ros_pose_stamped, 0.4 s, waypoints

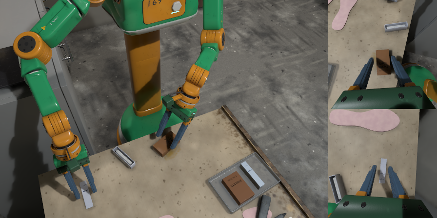R 425 -377 608, 40 0 -92, 1 -100 0, 35. L 366 -101 617, 18 -48 -86, -94 -35 0, 52. Camera 791 -298 1360, -57 25 -78, 41 91 0
right_pose: {position: {x: 0.4247, y: -0.3765, z: 0.6082}, orientation: {x: 0.979, y: 0.003, z: 0.205, w: 0.000}}
right_gripper: {position: 0.0350}
left_pose: {position: {x: 0.3659, y: -0.1009, z: 0.6166}, orientation: {x: 0.792, y: -0.549, z: 0.219, w: 0.154}}
left_gripper: {position: 0.0524}

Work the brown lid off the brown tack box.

right_pose: {position: {x: 0.4248, y: -0.3764, z: 0.6082}, orientation: {x: 0.979, y: 0.003, z: 0.205, w: 0.000}}
left_pose: {position: {x: 0.3648, y: -0.1013, z: 0.6119}, orientation: {x: 0.791, y: -0.550, z: 0.218, w: 0.156}}
